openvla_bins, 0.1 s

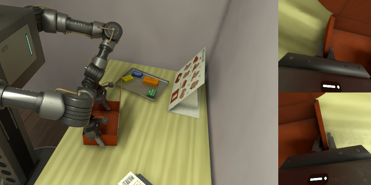R -185 250 1068, 35 80 49, 3 51 -86, 19. L -182 86 1255, 36 70 61, 1 65 -76, 9. Base. Camera 917, 8 -76 -64

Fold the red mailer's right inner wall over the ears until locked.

128 126 127 132 128 129 67 128 128 129 135 128 128 17 128 128 128
